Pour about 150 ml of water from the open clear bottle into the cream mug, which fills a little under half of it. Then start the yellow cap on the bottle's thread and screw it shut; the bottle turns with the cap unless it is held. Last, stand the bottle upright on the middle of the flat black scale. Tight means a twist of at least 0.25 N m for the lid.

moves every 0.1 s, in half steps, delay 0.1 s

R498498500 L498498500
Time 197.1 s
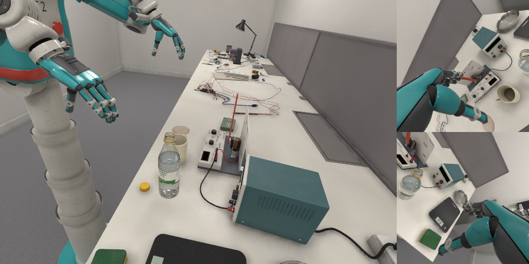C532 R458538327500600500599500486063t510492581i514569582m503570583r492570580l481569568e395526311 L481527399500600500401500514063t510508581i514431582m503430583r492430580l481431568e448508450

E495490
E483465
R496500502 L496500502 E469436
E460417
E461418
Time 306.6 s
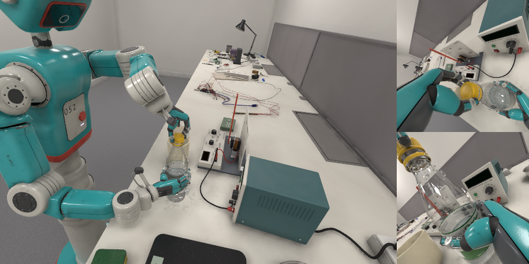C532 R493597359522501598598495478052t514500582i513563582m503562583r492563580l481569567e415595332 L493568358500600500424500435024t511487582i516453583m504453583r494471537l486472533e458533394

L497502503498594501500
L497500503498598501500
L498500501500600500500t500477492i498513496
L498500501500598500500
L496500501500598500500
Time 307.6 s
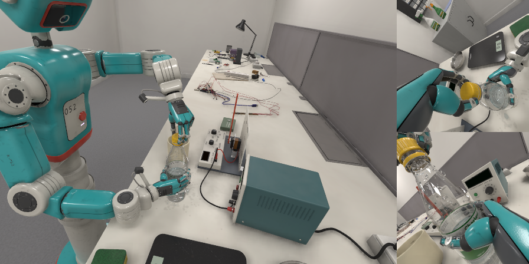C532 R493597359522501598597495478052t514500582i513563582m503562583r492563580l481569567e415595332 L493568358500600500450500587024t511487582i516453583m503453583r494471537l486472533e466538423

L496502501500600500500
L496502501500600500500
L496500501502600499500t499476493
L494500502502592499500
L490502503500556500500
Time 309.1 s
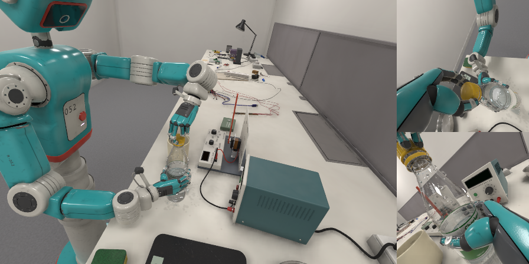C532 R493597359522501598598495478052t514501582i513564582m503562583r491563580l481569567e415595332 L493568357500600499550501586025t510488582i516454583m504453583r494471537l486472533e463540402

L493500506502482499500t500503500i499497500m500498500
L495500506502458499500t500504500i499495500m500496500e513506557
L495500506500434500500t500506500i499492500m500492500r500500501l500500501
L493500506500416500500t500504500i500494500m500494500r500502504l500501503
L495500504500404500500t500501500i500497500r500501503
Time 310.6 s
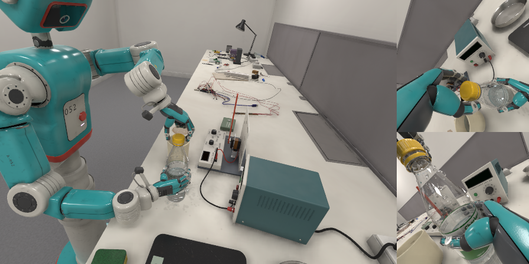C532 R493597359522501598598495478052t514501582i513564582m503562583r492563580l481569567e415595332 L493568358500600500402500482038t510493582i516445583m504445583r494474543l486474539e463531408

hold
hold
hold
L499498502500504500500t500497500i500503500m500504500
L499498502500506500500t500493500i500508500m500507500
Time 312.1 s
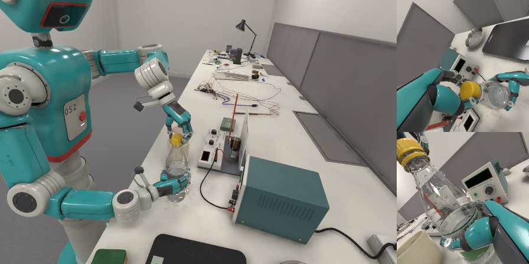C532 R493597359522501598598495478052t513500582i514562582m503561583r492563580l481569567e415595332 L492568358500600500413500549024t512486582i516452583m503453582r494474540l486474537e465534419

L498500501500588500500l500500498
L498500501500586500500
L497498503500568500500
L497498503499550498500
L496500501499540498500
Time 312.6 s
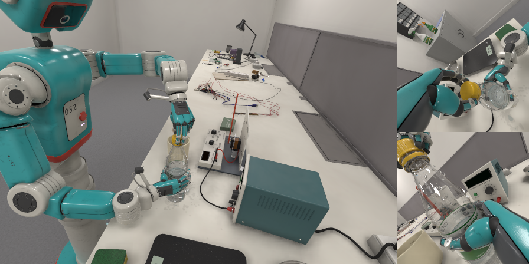C532 R493597359522502598598495478052t513500582i514563582m503561583r492563580l481569567e415595332 L493568358500600500465500594024t509487582i517453583m504452583r494474539l486474534e466539424

L496498501500538500500t503473490m499514495r500499499l500499500
Rt502546486r500493501 L496498501500538500500t502470487i497516495m499515494
L497500503500538500500t501467485i497518494m500516493
L497500503500538500500t500466483i497519493m501516492r499499499
L496498501500538500500l500499499
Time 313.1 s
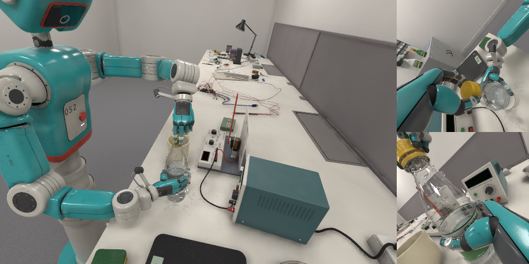C532 R493597359522502598597495478052t513500582i514563582m503561583r492563580l481569567e415595332 L493568358500600500499500600024t514487582i515452583m503454583r494473538l486473534e466542420

Rr500494500 L494498502500538500500t497466483m500516493
L494498502500536500500
L495498504502528499500t494467483
L497498503502518499500
L495498504500514500500t492467484i502520493r500499500
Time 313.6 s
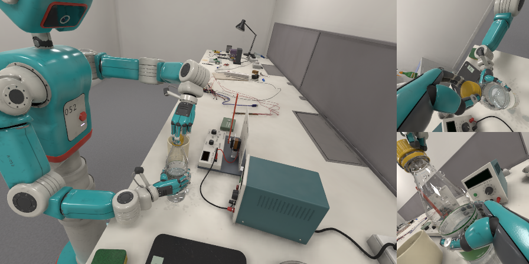C532 R493597359522501597597495478052t513500582i514563582m503561583r492563580l481569567e415595332 L493568358500600500528500596023t517486582i512452583m502454582r493472537l486473533e466542414

L495498504499514498500
L495498504499514498500
L495498504500512500500t491467483i498519493
L495498504500508500500i496516494m502516492
Lt491468484
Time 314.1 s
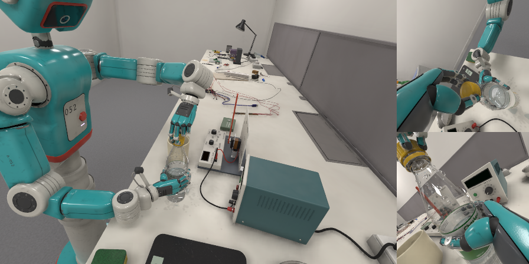C532 R493597359522501597597495478052t514501582i513563582m503562583r492563580l481569567e414595332 L493568358500600500537500593022t515486582i517453583m501454583r493471537l486473533e465542410

hold
Li499518494m501518492
hold
hold
Li497515495m503519491
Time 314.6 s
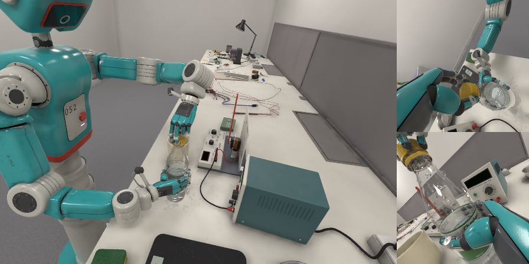C532 R493597359522501597597495478052t515501582i513563582m503562583r492563580l481569567e415595332 L493568358500600500538500593022t513485582i517454583m500453583r493471537l486473533e465542410

L491500505
hold
Lm505520489
hold
hold
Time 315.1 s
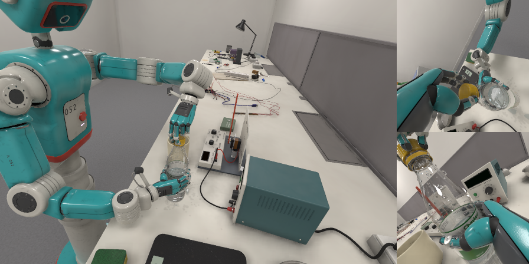C532 R493597359522501597597495478052t515501582i513563582m503562583r491563580l481569567e415595332 L493568358500600500538500593022t512485582i516455583m501453583r493471537l486473533e465542410

L495500504500520500500i498515494m501519491
Rt498545486i500472497r501493500 L495498504502534499500i498512495m498517492
L494498502500526500500t497475489i499504499m497514495
Rt491544486 L492498502500512500500t507493498i500501501m497507499
Lt506502503i500498502m499503500
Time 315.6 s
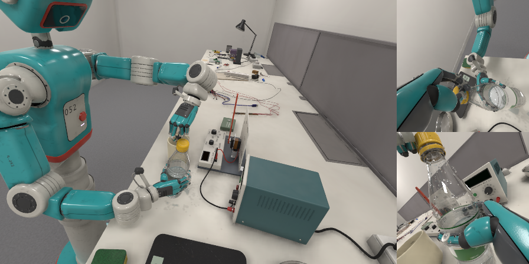C532 R493597359522501598597496478050t521502582i511564582m502561583r492561580l481569567e415595332 L493568357500600500552500585000t505465575i514466579m505462579r493471537l486473533e463540403

Rt489544485r501494500 Lt505506504i500497501m499502500
Lt502515506i501490503m500494502r500502504l500501504
Rt488544485i503471497m502482496 Lt502514505
Lm500493502
Lm500493503r500500502
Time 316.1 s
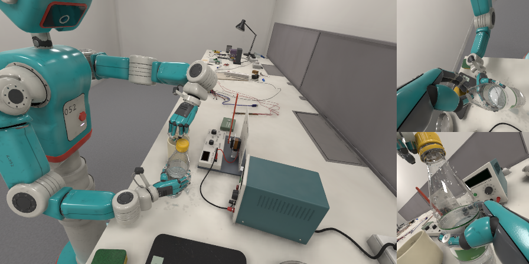C532 R493597359522501598598496478050t519502582i511563581m502561583r492561580l481569567e415595332 L493568357500600500553500585010t509479582i515458582m505460581r493473541l486474537e462539401

Ll500500501
Lm499494502r500500501l500500501
Lm499494502r500500501
Lm499493502r500500501l500500501
Lr500500501
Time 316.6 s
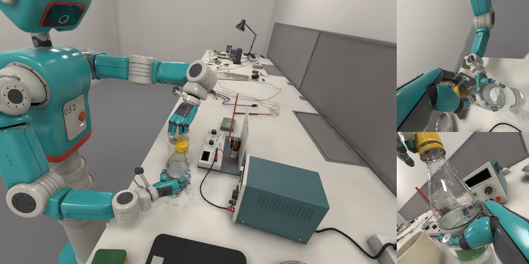C532 R493597359522501598598497478050t519502582i512563582m503561583r492561580l481569567e415595332 L492568358500600500553500585014t510482582i515457582m504458582r493473542l485474538e462539401

Lm499493502r500500501
Rt488545485i502473498m501483497 Ll501501501
hold
Lm499494502
Lm499494503
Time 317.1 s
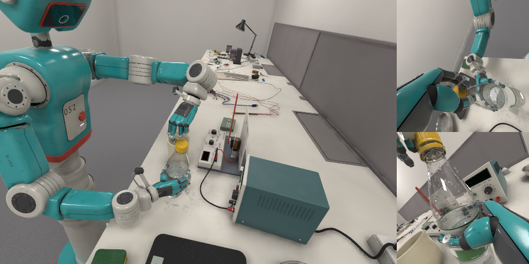C532 R493597358522501598598497478050t518501582i512563582m503561583r492561580l481569567e415595332 L492568358500600500553500584015t510482582i515457582m504457582r493473543l486474540e462539401

hold
hold
Lm499494502
hold
hold
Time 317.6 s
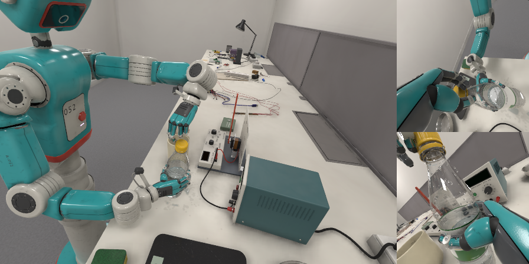C532 R493597358522501598598497478051t518501582i512563582m503561583r492561580l481569567e415595332 L492568358500600500554500584015t510482582i515457582m504456583r493473543l486475540e462539401

hold
L493492506499488498500t500506500i500494500m499488501e513496531
Re504500505 L492484507499478498500t500516500i500484500m498475498e518494555
L488478510498470501500m498474497
L488478508498466501500i500489500m497478496
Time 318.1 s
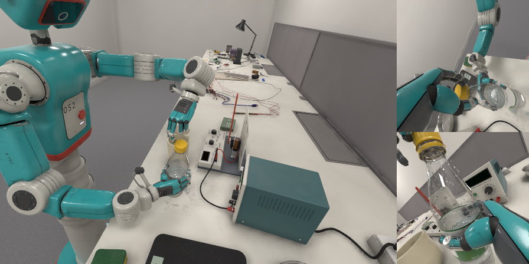C532 R493597359522501598598497478051t517501582i513563582m504561583r492561580l481569567e415594332 L492566358500600500545499589036t510490582i515447583m504443583r493473543l486475540e464538407

L491482505498464501500m500495499
Ri501474498r501494500 L496494501500462500500t500502500m502507501
R499502498497500497500 L498498501500462500500m502511502
R500500500494500495500 L498498501500462500500m501509501
R498500501493500496500 L499498502500462500500
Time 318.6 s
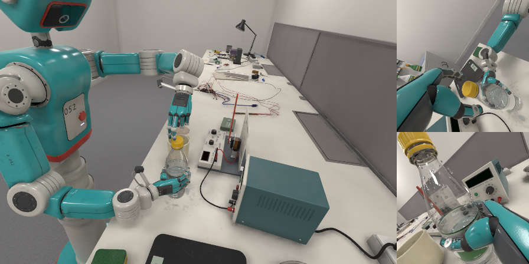C532 R493597360521502598598496479051t513500582i516562582m504561583r493562580l481569567e415595332 L491563359500600500512500599050t510498582i516440583m504437582r493473543l486475540e466537418

R498500501492500494500i499476498m500484497 L501500502500462500500
R496500501491500492500 L498500501500462500500e497486518
R497498503489502491500 L498498501498462501500
R499500502489502493500t497546486m500483497 L498498501498462501500
R499500502489500493500 L498498501500462500500
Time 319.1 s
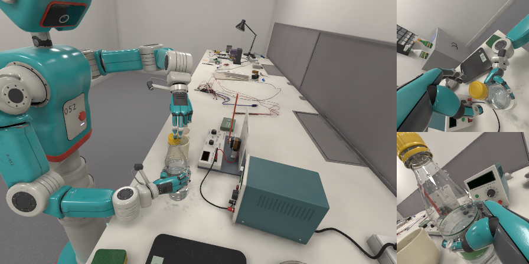C532 R493597360522508597597490478051t510500582i516562582m504561583r493563580l481569567e415595332 L491563359500600499478501597048t510498582i516440583m504440583r493473543l486475540e465534424

R497502503489500493500t499546486 L499498502500462500500
R497502503489500491500 L499498502500462500500e496478499
R497504505489500493500 L498498501500462500500
R499504502490500495500 L498498501500462500500
R499504502493500496500t497546486i499475498m499483497 L498500501500462500500
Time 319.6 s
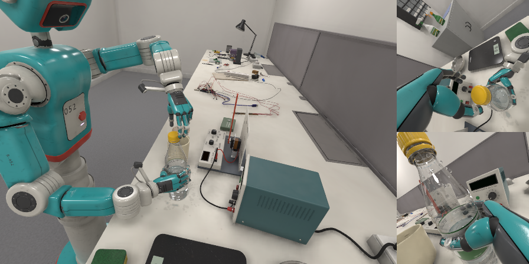C532 R493597361523515596596483479052t514500582i516562582m505561583r494562580l481569567e415595332 L492563359500600500446500584048t510498582i516440583m504440583r493473543l486475540e464529425

R499502502494500495500 L501500502500464500500
L501498502500464500500
L498498501500466500500
L496498501500474500500
L496500501500484500500
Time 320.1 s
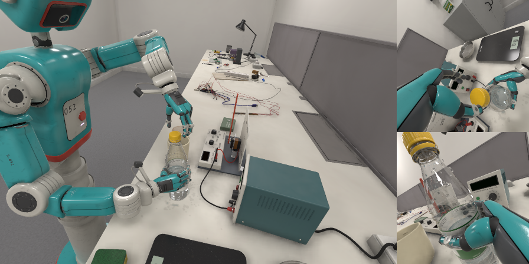C532 R493598361523517596596481480051t516501582i516563582m504561583r494562580l481569567e415595332 L492563359500600500422500562048t510498582i516440583m504440583r493473543l486475540e463525423

L498500501500492500500
hold
L499498502
hold
hold
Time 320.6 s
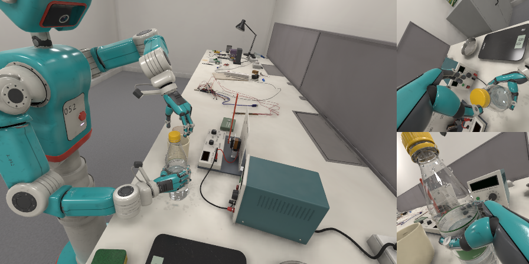C532 R493598361523517596596481480052t516500582i516563582m504561583r494562580l481569567e415595332 L492563359500600500419500558048t510498582i516440583m504440583r493473543l486475540e463525422

hold
hold
L500500500
L499500498
hold
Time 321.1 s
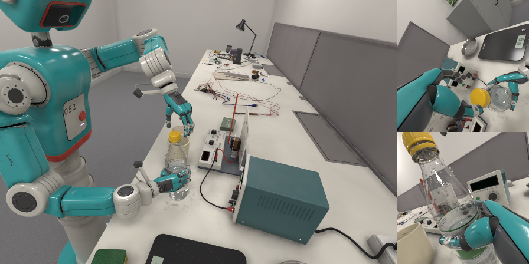C532 R493598361523517596596481480051t516501582i516563582m504561583r494562580l481569567e415595332 L492563359500600500419500558048t510498582i516440583m504440583r493473543l486475540e463525422

hold
hold
R498502501500500500500
R502504499501500504500
R504504499500500506500i498473498
